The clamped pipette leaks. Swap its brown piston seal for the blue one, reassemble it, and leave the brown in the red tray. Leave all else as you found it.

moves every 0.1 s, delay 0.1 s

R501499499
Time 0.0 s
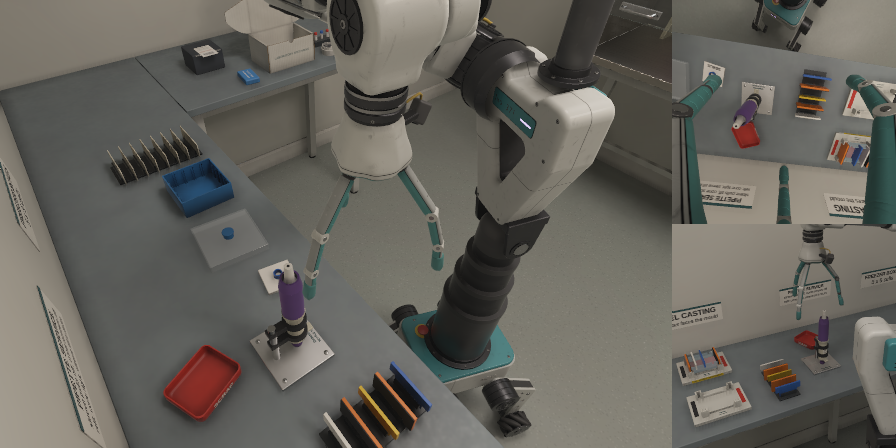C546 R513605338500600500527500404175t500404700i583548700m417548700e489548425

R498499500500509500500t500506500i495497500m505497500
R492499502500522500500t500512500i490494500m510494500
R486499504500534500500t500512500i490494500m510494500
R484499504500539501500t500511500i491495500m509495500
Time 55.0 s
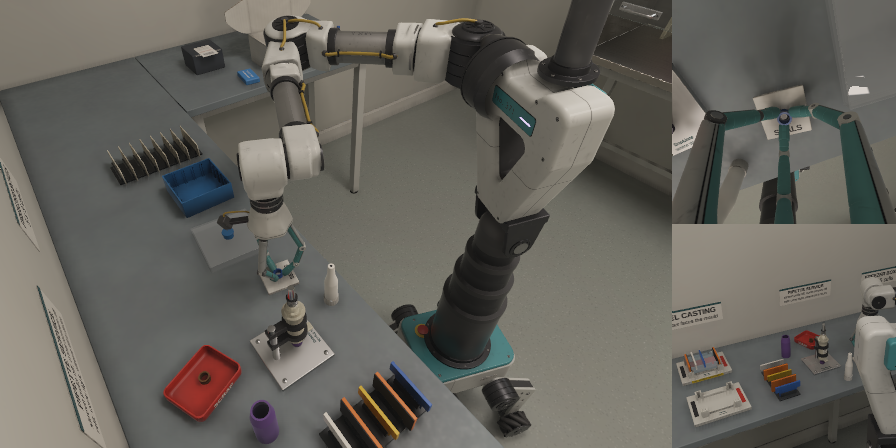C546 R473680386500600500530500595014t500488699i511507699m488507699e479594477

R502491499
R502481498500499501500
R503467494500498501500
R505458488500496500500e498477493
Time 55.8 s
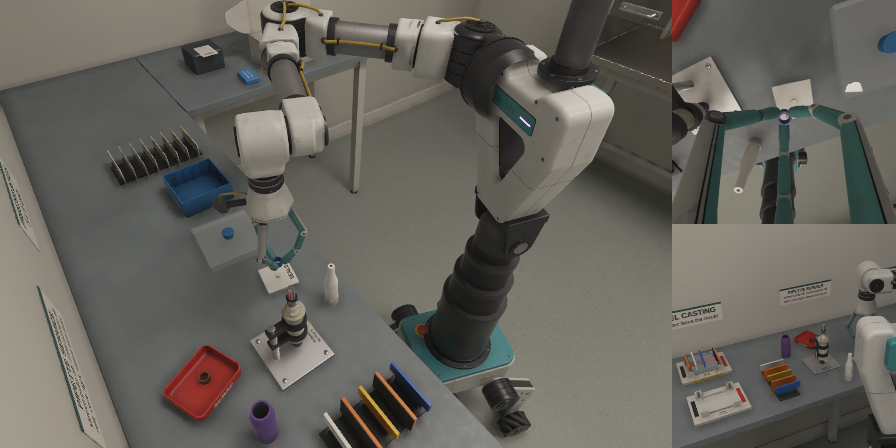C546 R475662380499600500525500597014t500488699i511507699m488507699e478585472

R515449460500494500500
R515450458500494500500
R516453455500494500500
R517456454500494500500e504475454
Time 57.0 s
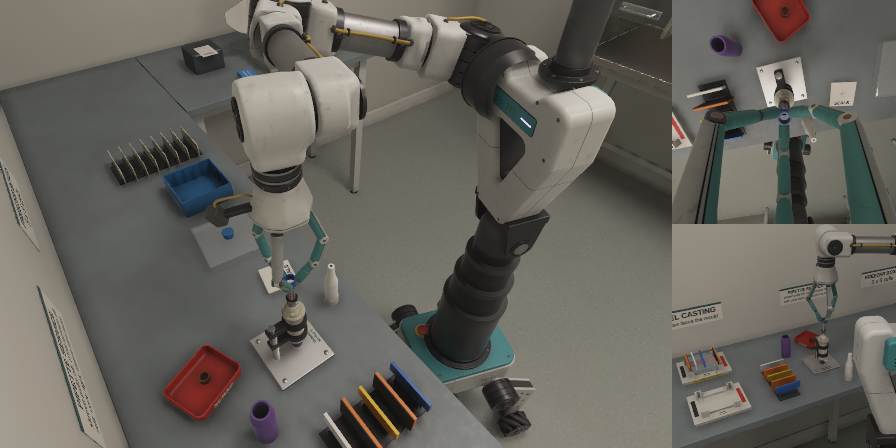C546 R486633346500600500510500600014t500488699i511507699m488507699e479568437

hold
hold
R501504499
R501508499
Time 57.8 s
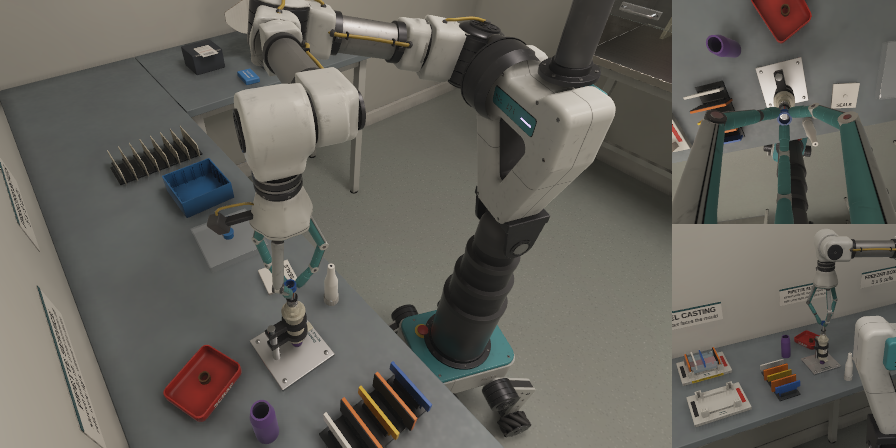C546 R486636346500600500510500600014t500488699i511507699m488507699e479570437

hold
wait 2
R501502499t500524491i468483484m532482484
R501504499t500536483i454475472m546474472
R501507499t500536482i453474470m547474470
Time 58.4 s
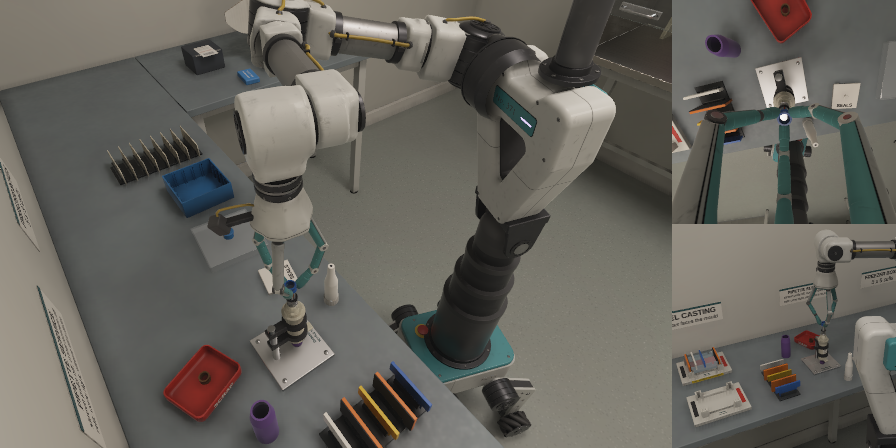C546 R486637346500600499510501600013t500488698i511507698m488507698e479570437

R501510500
R501513500t500534484i454472470m548473470
R501516501
R501517501
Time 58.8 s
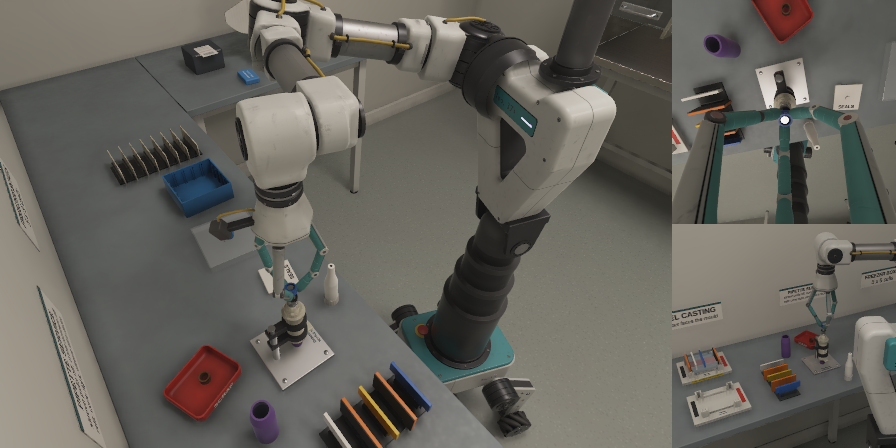C546 R486639345499600499510501600012t500490697i510508698m488508698e478571437

R501517501
hold
hold
Ri454473471m547474471
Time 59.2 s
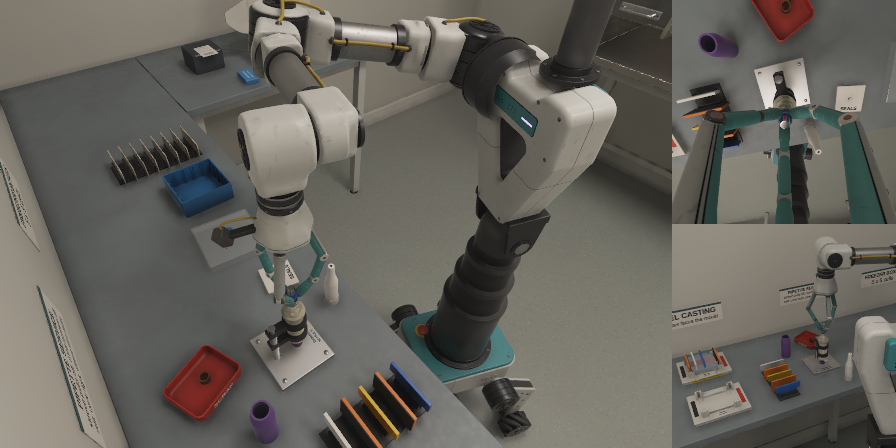C546 R486642346499600499510501600012t500489697i510508698m488507698e478574437

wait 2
R502503500
R502500500t500526489i464478480m537480480
R502499501t500509497i487492495m513493495
Rt500499500i500500501m500500501
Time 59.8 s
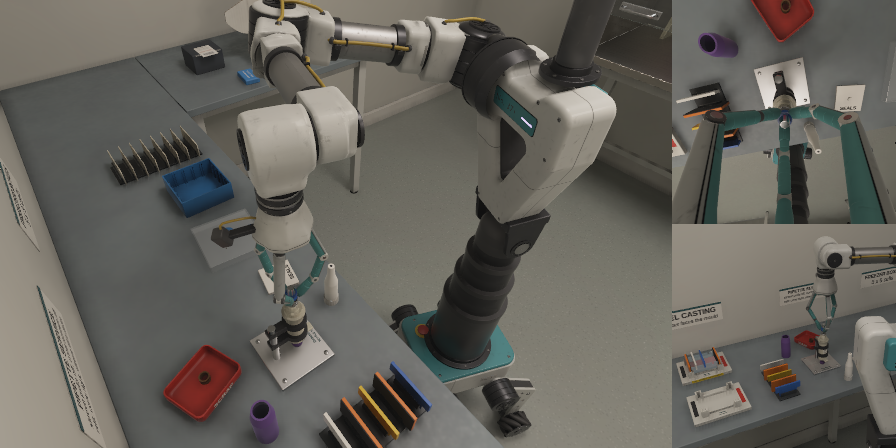C546 R486642346499600500510501600012t500489697i510508698m488508698e478574437

Rt500499500i501501500m499501500
Rt500499500i501501500m499501500
R502500500t500499499i501501499m498501499
R502499500t500495500i505503500m495503500
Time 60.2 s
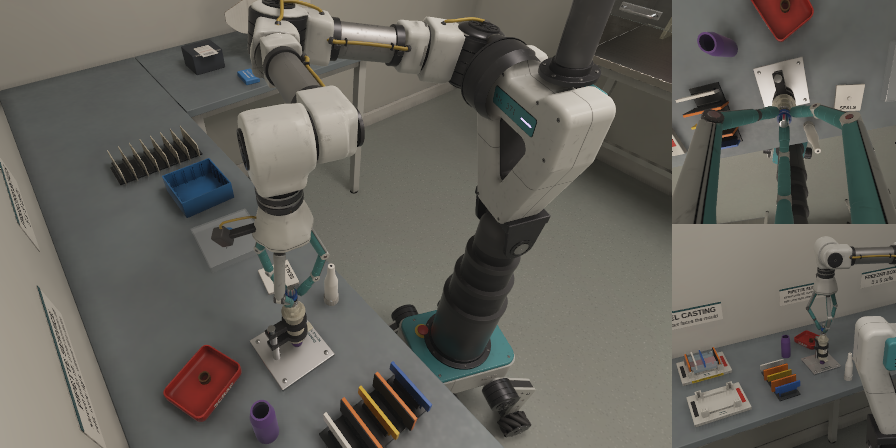C546 R486642346500600500510500600018t500485698i513509699m486508699e478574437

Rt500492501i506503501m495503501
Rm496502501
Rt500496501i503501501m498501501
R501493499e501494500
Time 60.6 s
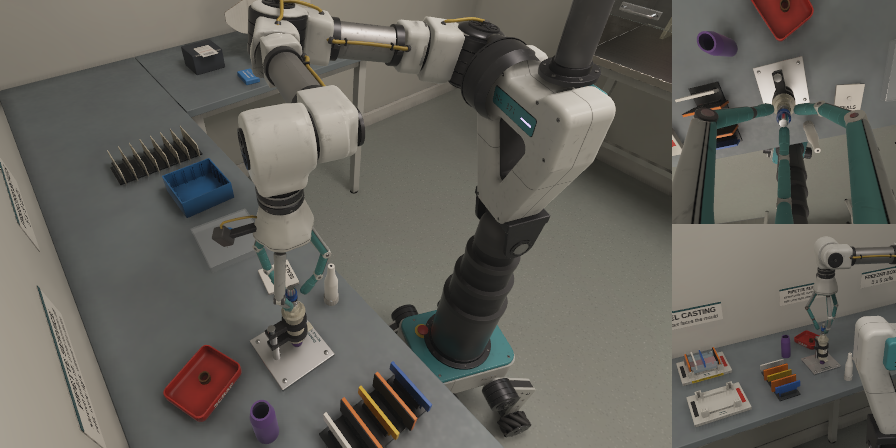C546 R486642346500600500510500600031t500478699i518512699m481511699e478573438

R501483499m499500500
R503474502500499500500t500494500i506503500m494503500
R506471506500498500500
R512476517500497500500
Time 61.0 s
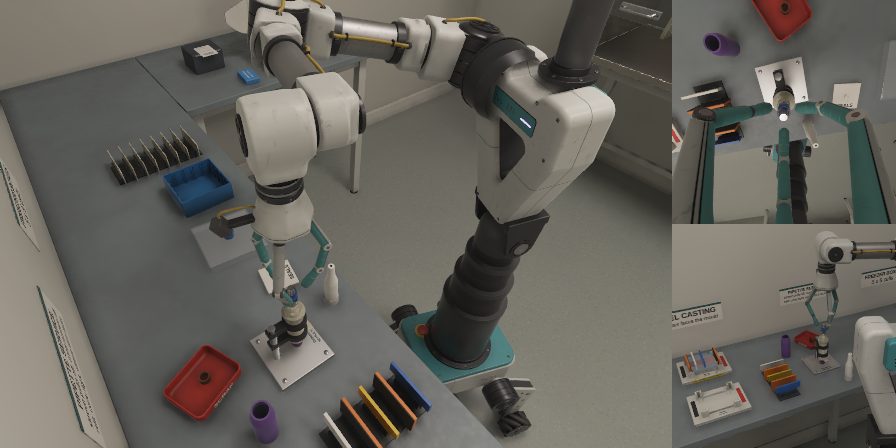C546 R486636346500600500509500600040t500473699i522513700m477513699e479570438

R520486531501495500500
R526500542501494500500i501500500e497499538
R529513548500493500500e497506543
R529525546500493500500e497513541
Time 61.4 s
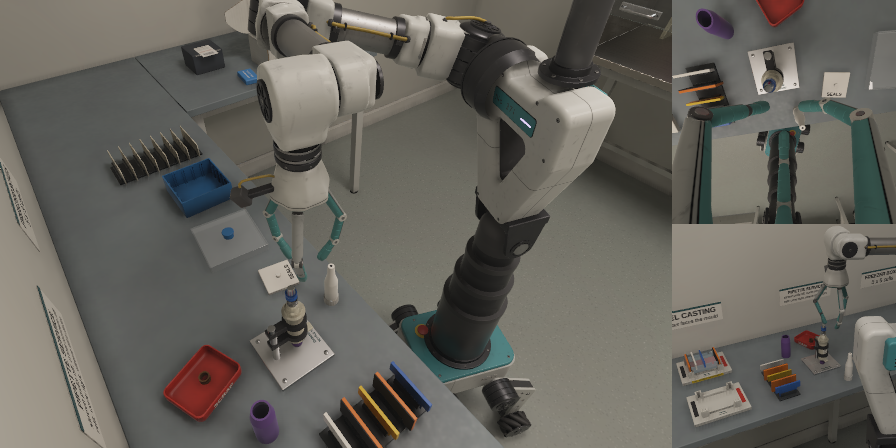C546 R491632355499600500504500600045t500471699i525515700m475515700e478568446

R527535541500492499500e497521537
R521538532501493499500
R514536520501495499500
R508526510501497500500
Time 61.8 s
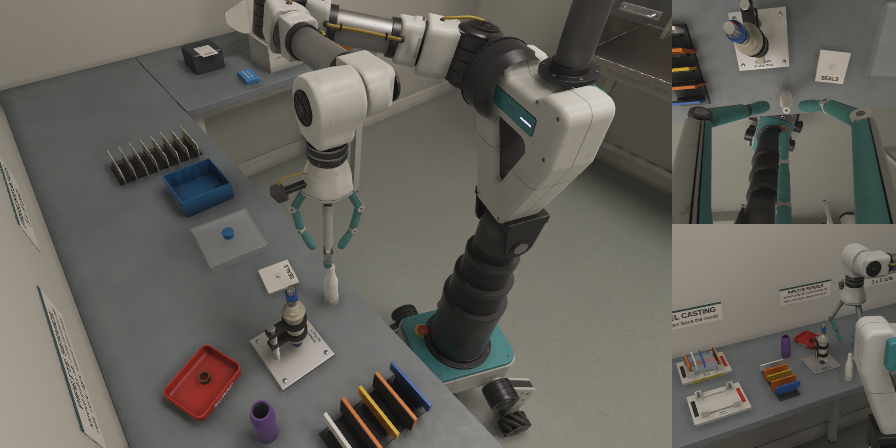C546 R500642370499600499496501600046t500471699i525515700m475515700e477573459

R504514502
R502505499500499500500
hold
R501499499
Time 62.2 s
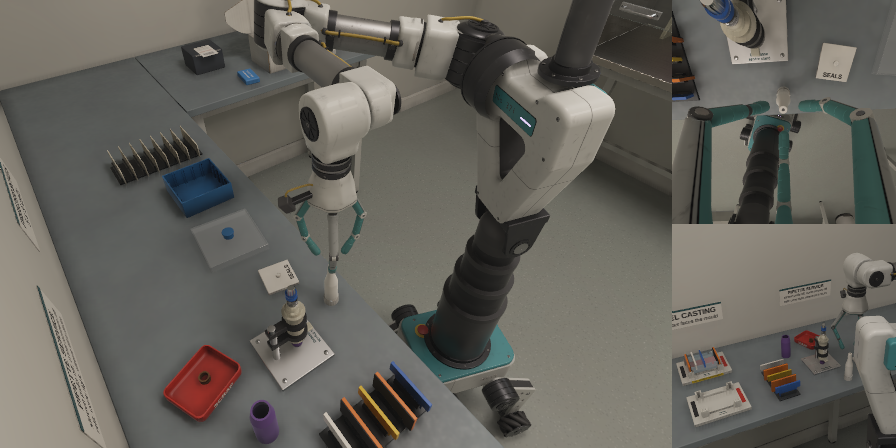C546 R502649373500600500493500600046t500471699i525515700m475515700e477577460

hold
R501504499
R501513499
R501527499
R501540499501500500500
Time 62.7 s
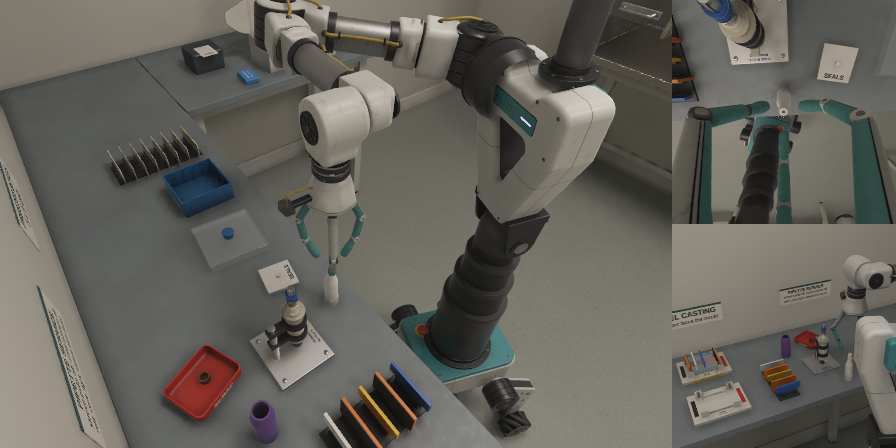C546 R502651372500600500493500600046t500471699i525515700m475515700e477578460

R501549499e498528500
R502550499
R502543500i499500500m501500500
R502533500t500504499i493496498m507496498
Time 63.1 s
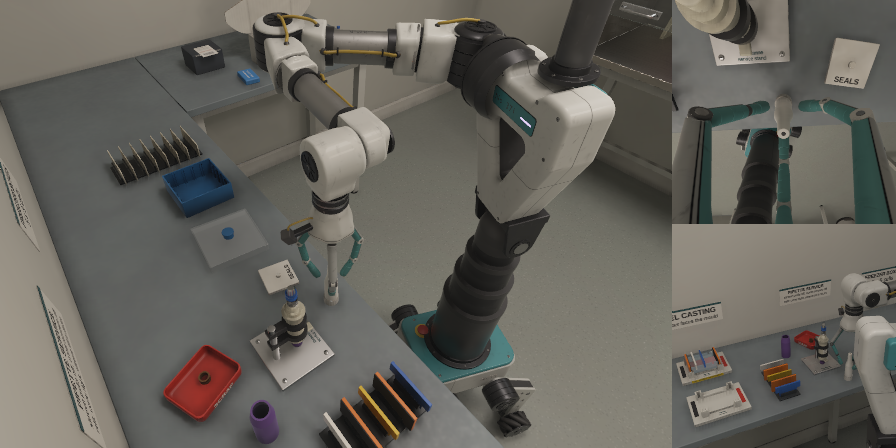C546 R502668372500600501493499600046t500471699i525515700m475515700e476587459

R501521500t500501501i498499500m502499500
Rt500502500i497498499m503498499
Rt500508498i490494497m510494497
Rt500502500i499499500m501499500
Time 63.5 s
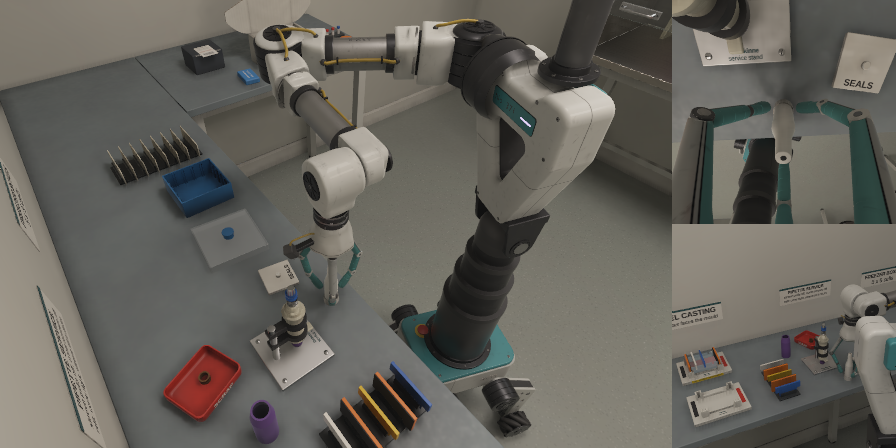C546 R502676372500600500493500600037t500474699i521512699m479512699e476593459

Rt500505499i495497499m505497499
Rt500508498i490495497m510494497
Rt500516496i481490494m518490494
hold
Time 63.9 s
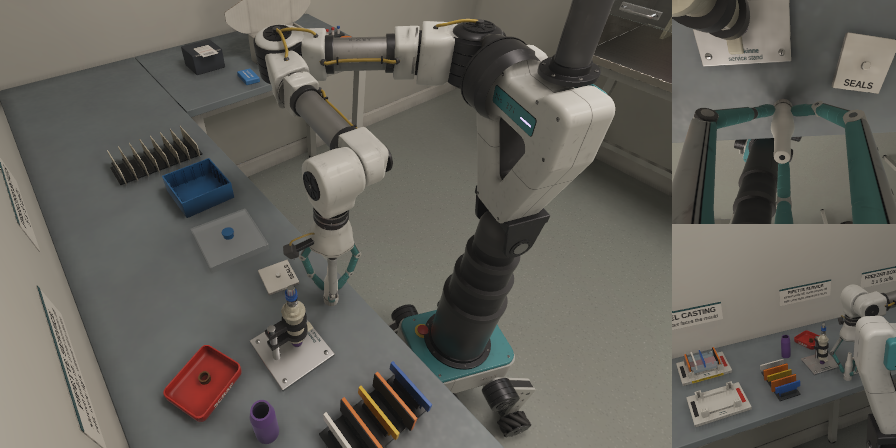C546 R502676373500600500493500600023t500480698i515508697m486508697e476593459

Ri484491495m516491495
Ri484490494m516490494
hold
Rt500512496
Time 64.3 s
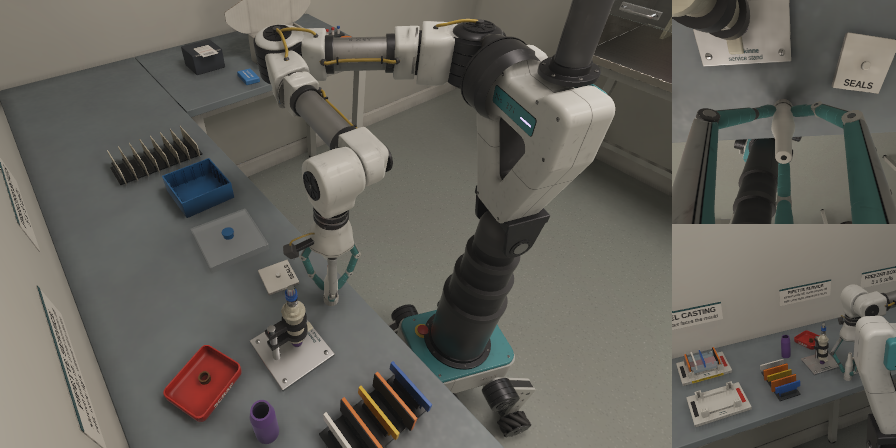C546 R502676373500600500493500600021t500482698i514508698m486508698e476593459

hold
hold
R501488499
R501475499
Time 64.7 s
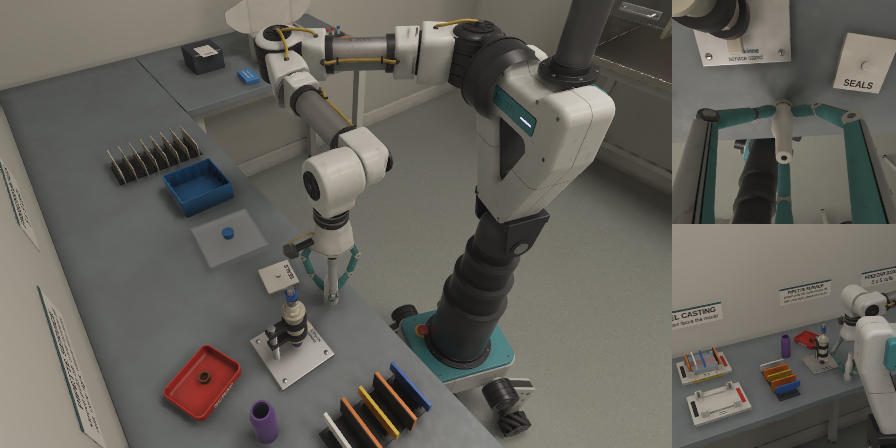C546 R502676373500600500493500600021t500482698i514508698m486508698e476593459

R499457496
R498446494500499500500
R495438488
R492437484500498500500e503462489
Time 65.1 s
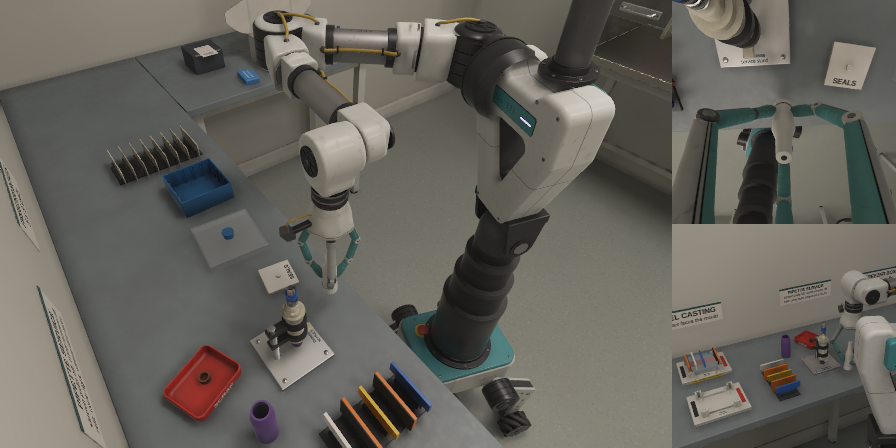C546 R501661371500600500492500600021t500482698i514508698m486508698e476586459

R489438479
R486440475500498500500
R484443470
R482447467
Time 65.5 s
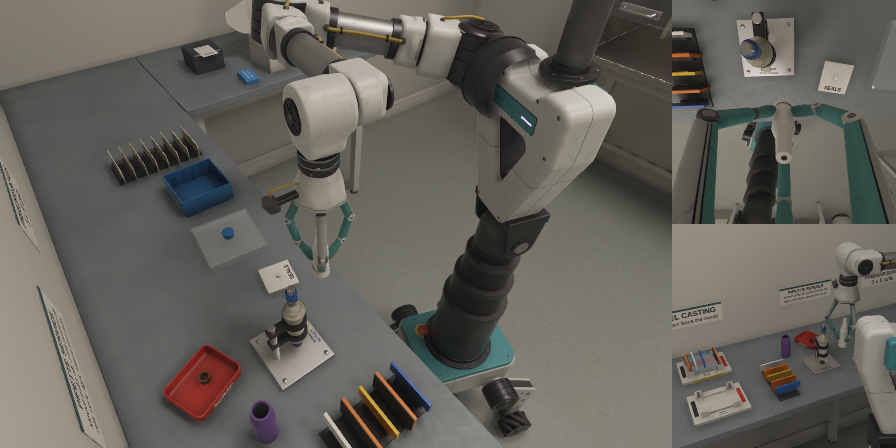C546 R497640364500600500490500600021t500482698i514508698m486508698e477574454

R480453463501499500500
R479461462e507480465
R481479466500498500500e506488471
R485497474e503499479
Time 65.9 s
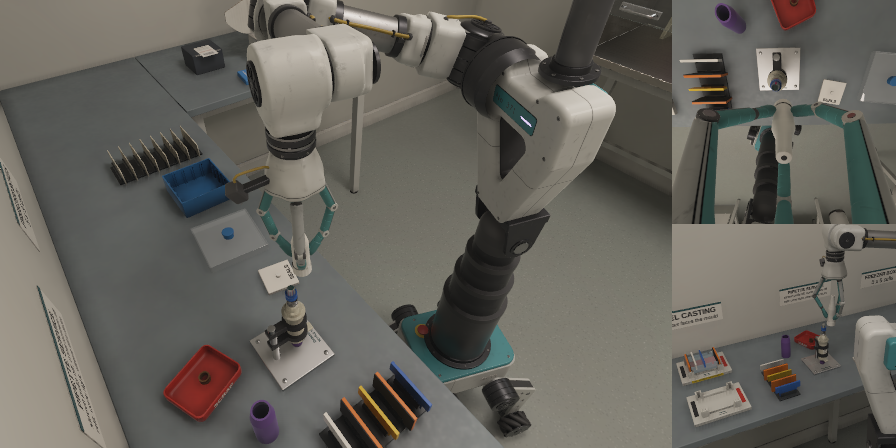C546 R489625352500600501489499599021t500482698i514508698m486508698e479565443

R491514484
R497521492
R500518498
hold
